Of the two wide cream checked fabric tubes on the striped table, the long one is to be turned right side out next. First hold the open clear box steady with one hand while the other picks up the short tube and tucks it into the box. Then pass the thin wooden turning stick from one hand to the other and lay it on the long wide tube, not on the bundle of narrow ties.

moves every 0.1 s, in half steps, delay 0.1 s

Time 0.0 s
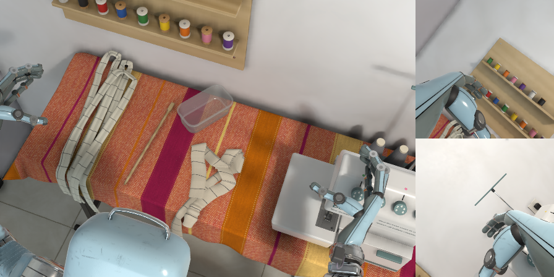C560 R577741367443505582581492557108t516523626i525655627m507655627r489656622l472656603e584802261 L412749417596516523521513403108t516477626i525345627m507345627r489344622l472344603e380820347

hold
Ri499500500m500498500
Ri497500500m499478502r500488503l500497502
Ri494500500m498444491r499453501l502470515
Ri493500500m500428471r500421477l507429508
Rm502441455r501426450l509414472
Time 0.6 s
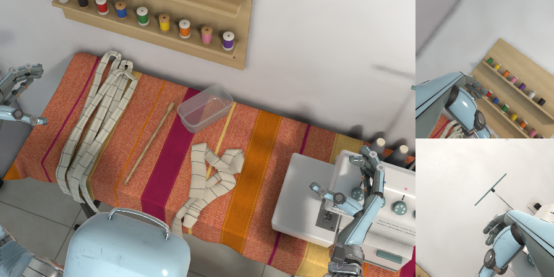C560 R577741367443505582581492557095t516523626i520655627m505613624r488622625l473636614e584802261 L412749417596516523521513403108t516477626i525345627m507345627r489344622l472344603e380820347

Ri497500500r502459453l504442448
Rm501491483r501488478l502478458
Rm500498495r501499496l500498480
Rr501499497l501499493
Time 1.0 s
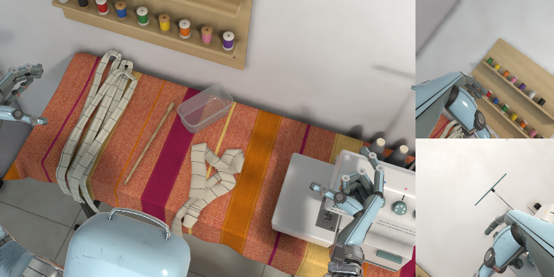C560 R577741367443505582581492557073t516523627i516655627m507570583r490564577l479561569e584802261 L412749417596516523521513403108t516477626i525345627m507345627r489344622l472344603e380820347

Rr500500496l501501496
Rt500501500i500498500r500499496l501500498
R493500508499498498500t500508501i500488500l501500499 L504502500503502503500
R483498521499492498500t500510502i500488500 L511508504507502506500
